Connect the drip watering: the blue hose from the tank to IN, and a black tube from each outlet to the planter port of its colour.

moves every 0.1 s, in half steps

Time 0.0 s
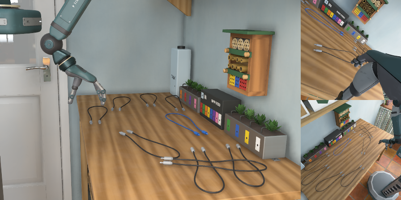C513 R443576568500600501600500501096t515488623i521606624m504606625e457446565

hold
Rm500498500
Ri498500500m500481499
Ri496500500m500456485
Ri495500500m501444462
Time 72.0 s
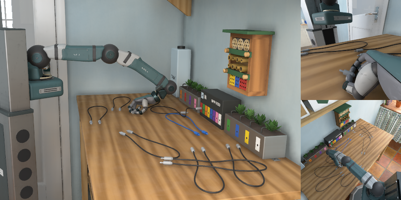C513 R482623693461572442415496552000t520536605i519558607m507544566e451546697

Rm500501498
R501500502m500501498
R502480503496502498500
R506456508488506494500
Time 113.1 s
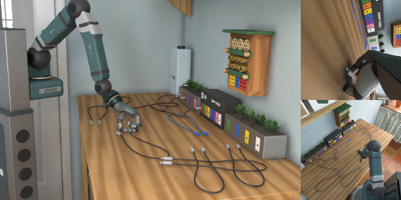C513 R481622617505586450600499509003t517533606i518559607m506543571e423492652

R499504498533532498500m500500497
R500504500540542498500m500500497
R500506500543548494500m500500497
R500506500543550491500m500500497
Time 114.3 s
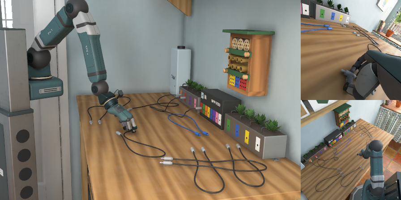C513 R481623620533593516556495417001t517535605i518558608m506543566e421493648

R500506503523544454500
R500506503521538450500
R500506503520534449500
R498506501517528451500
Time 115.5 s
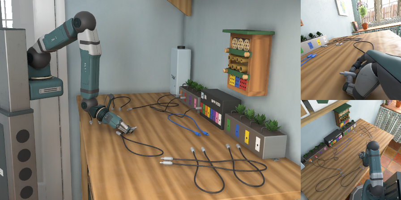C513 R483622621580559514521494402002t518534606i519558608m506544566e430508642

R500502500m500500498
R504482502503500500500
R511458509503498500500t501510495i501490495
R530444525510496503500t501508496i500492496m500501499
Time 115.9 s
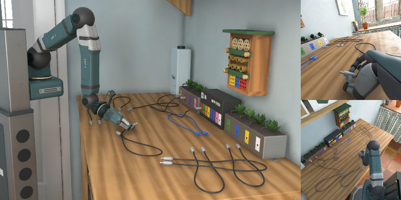C513 R485617622579559516522496403001t518535606i520557607m506544564e428503644

R551446544516492506500t500505498i499495498m500501499
R568454557520490508500t500504498i500496498
R575462564524490510500
R579476569524492512500t501506497i501495497
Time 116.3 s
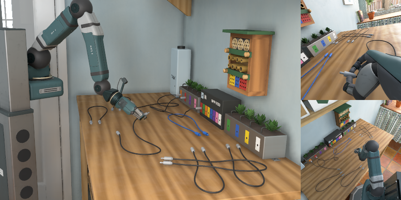C513 R497609632575560528527510404002t517534606i518557608m506545563e425492655

R581488572524492512500t501507497i501494497
R583496571523492515500t501508496i501493496
R583500571522494516500t501509496i501492496
R581502572522496516500t501510495i502491495
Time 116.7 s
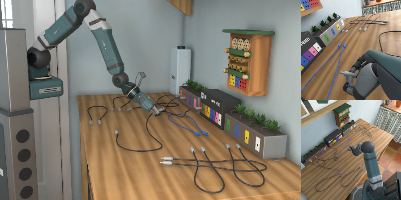C513 R515608649566562543530531410002t517535606i518557607m506545563e427492664

R582504574520498518500
R581504572518498519500
R581502572518500519500
R583502571517502520500
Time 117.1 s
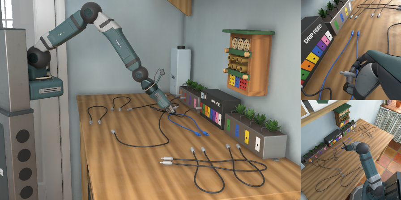C513 R532608665557563552525547415002t517535606i519557607m506545563e433497670

R582504569514502519500
R577506563512502516500
R574510555509502513500
R566516541506500508500
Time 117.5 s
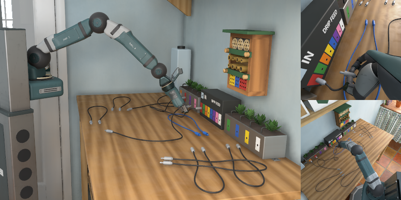C513 R546610676551565556518556419002t517535606i519557607m506545563e441508676

R559520527503500505500
R552522517501498502500
R541518510
R523512505
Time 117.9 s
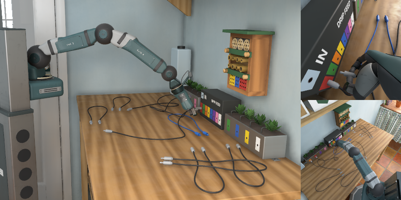C513 R558614681549566558518557420002t517535606i519557607m506545563e447521678

Rt501507497i500493497
Rt501504498i500496498
hold
R502500499501500502500
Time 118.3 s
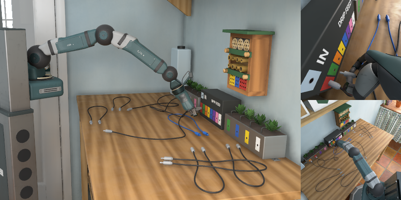C513 R558615681549566558518557420002t518534606i518557608m506545563e448522678

R510498500504504516500
R517494503506510533500
R518496504505508531500
R513498505t501506497i501494497
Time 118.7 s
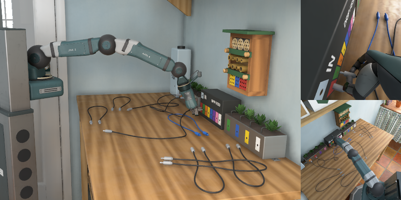C513 R561614681539572558503562421002t518534606i518557608m506545563e451533678

R511498505
R510498503500500500500t501505498i501495498
R510500503502502499500
R511498505502504496500
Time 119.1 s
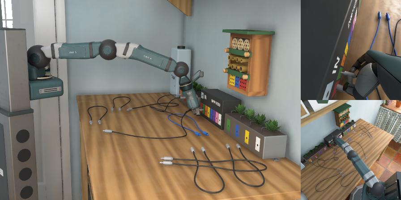C513 R563614682540571558502562422002t518534606i519557608m506545563e452539678

hold
Rt501506498i501494497
Rt501507497i501493496
Rt501508497i501492496
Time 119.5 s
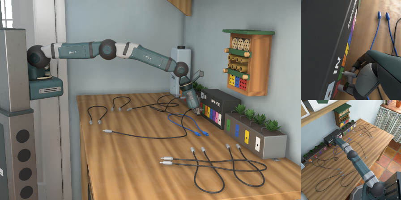C513 R563614682541571557502562422002t517535606i518557607m506545563e452539679

Rt502509495i502491495
Rt503517491i503484491m500499501
R504498502t504525483i505477483
Rt504526482i505477482
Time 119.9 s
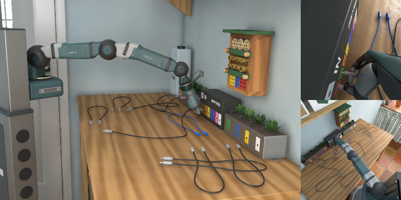C513 R563614682541571557502562422000t517535606i519557607m506544564e452539679

Rt505526482i505477482m500500499
Rt505526482
R504498502m500501499
R504498502500500497500
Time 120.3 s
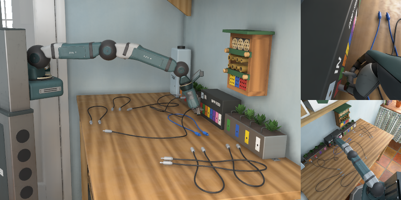C513 R564614682541571557503562422000t516536606i519557607m506545563e452540679

hold
R508498504502502496500
R512496506502504496500
R516494508503504493500
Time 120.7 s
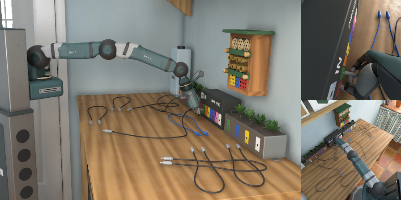C513 R564614682544569557502563422000t516536606i519557607m506545563e452539679

R517492510503506490500
R520490510503506490500
R523490511501504492500
R521492509501502494500
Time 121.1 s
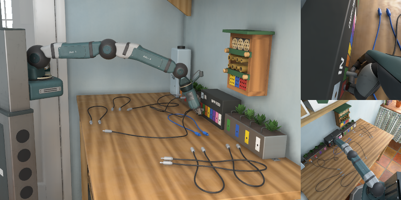C513 R567614683550566556501564423000t514538605i518558608m506545563e452538679

hold
hold
R508492501
R503494500
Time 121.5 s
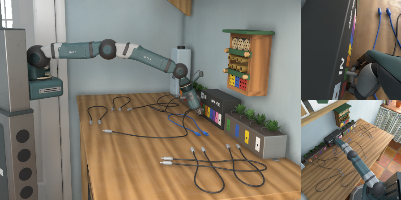C513 R567614683550566556501564424000t513538605i518558608m506545563e452539679

R500496500
R498498497
R499498498
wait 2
R500498497t503513492i503486492
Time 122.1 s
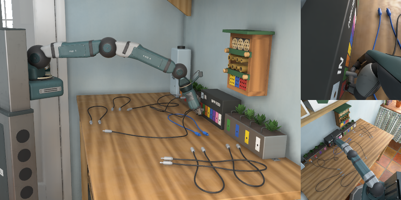C513 R566614683550566556502564423000t515537605i518558608m506545563e451536679

Rt500501500i500499500
Rt500498500i500502500
Rt501496501i500504500
Rt501490500i499509499m500499503
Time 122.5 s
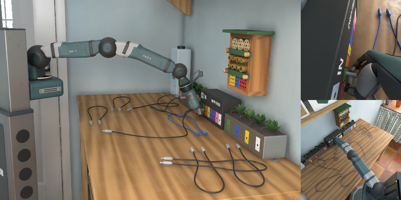C513 R566613683550566556502564423004t514534606i518561608m506545563e451536679

Rt499478501i497522500m500499506
Rt499481502i497519501
R498500501t501488502i499512501m500500506
Ri500502500m500500506
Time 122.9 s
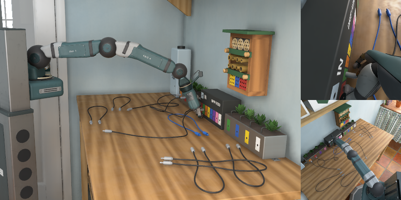C513 R566614683550566556502564423033t514515608i515580609m506544569e451536679

hold
Rm500499505
hold
Rm500500503
Rm500501503
R495494496
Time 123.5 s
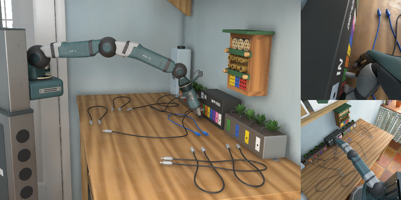C513 R566613683550566556502564423032t516514609i516579609m506543574e451536679

R482482486500502500500
R468470479500504500500
R456462480m500500499
R448462483500502500500m500500498
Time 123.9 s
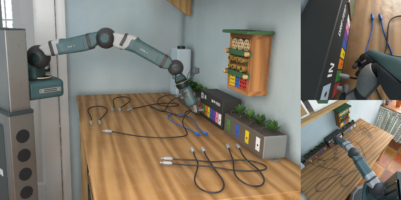C513 R560608679551565555501564423033t516514609i516579609m506544576e448523678

R442460485500502500500
R443462486500504500500
R450466489
R465478493
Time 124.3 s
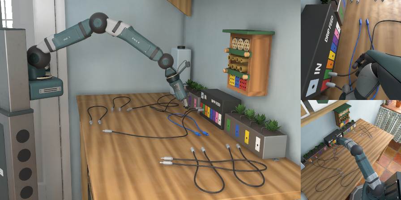C513 R550601677553565554500564423033t516514609i516579609m506544575e441507677

R483490497
hold
hold
hold
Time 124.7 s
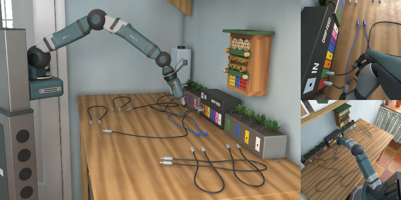C513 R547599676553565554500564423033t516514609i516579609m506544575e439504677

R490500507493482507500t501512498i501488499
R479500515483460514500
R469498522478440521500
R463498527476426525500t502507499i501494500
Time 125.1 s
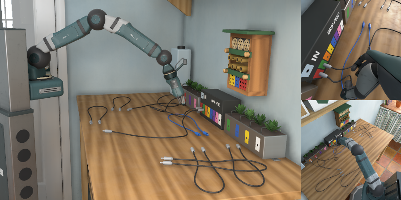C513 R542599679533575558514557419017t516525607i517569608m506544575e439504677

R458500530477418526500t500498499i500497499m500500499
R456500531480412527500t500505497i502490495m500500497
R457500533483410527500t500499500i500498500m500499500
R457500533487410527500t501502500i500500501m500500501
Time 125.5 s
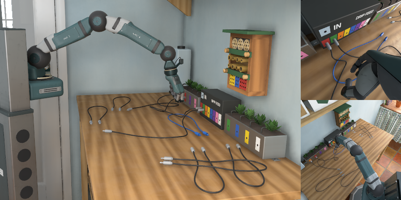C513 R531600685482584551551552432009t517528605i518561605m506544573e441507679

R459502532491410526500i500501502
R459502532494408526500t501511496i502490495m500500498
R459502532499408526500t500502500i500501500m499500500
R458502535501408526500t500500501m500500501
